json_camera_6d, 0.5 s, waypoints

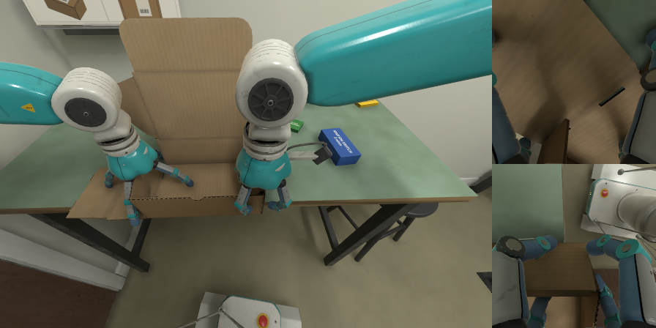R 28 61 344, 1 67 74, -68 55 -49, 53, tips 0 -33 122, 26 0 121, 0 34 122, -34 0 122. L -218 51 414, 0 66 75, -2 -75 66, 126, tips 0 87 114, 91 0 111, 0 -88 114, -90 0 112. Base. Head 8 48. Camera 1142, 0 -67 -74
{"right": {"position": [0.028, 0.061, 0.344], "rotation": [0.734, 0.496, -0.464, -0.679, 0.548, -0.488], "gripper": 0.053, "thumb": [0.000, -0.033, 0.122], "index": [0.026, 0.000, 0.121], "middle": [0.000, 0.034, 0.122], "ring": [-0.034, 0.000, 0.122]}, "left": {"position": [-0.218, 0.051, 0.414], "rotation": [-1.000, 0.016, -0.009, -0.018, -0.749, 0.663], "gripper": 0.126, "thumb": [0.000, 0.087, 0.114], "index": [0.091, 0.000, 0.111], "middle": [0.000, -0.088, 0.114], "ring": [-0.090, 0.000, 0.112]}, "base": [0.000, 0.000, 0.000], "head": [0.140, 0.837]}

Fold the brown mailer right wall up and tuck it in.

{"right": {"position": [0.029, 0.061, 0.345], "rotation": [0.733, 0.496, -0.467, -0.680, 0.548, -0.487], "gripper": 0.020, "thumb": [0.000, -0.019, 0.119], "index": [0.011, 0.000, 0.117], "middle": [0.000, 0.014, 0.117], "ring": [-0.012, 0.000, 0.117]}, "left": {"position": [-0.218, 0.060, 0.418], "rotation": [-1.000, -0.001, 0.001, 0.001, -0.739, 0.673], "gripper": 0.126, "thumb": [0.000, 0.088, 0.114], "index": [0.088, 0.000, 0.114], "middle": [0.000, -0.087, 0.114], "ring": [-0.087, 0.000, 0.114]}, "base": [0.000, 0.000, 0.000], "head": [0.141, 0.836]}
